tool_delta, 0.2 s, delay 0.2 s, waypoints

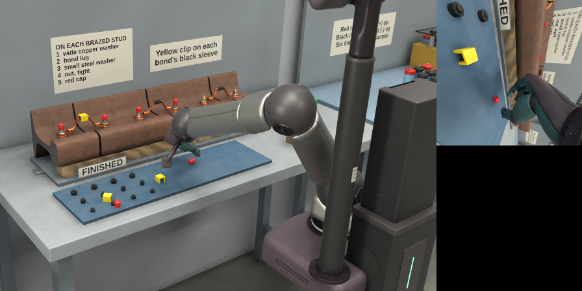R -49 688 1476, 46 70 55, -76 0 64, 17, tips 15 24 124, 15 70 126, 6 44 74, -9 40 66, -21 39 59. Base. Camera 1539, 2 41 91, 100 -4 0

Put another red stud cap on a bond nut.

R512499512500500501499t500500500i501500500m500500500r500500500l500500500 B499500500
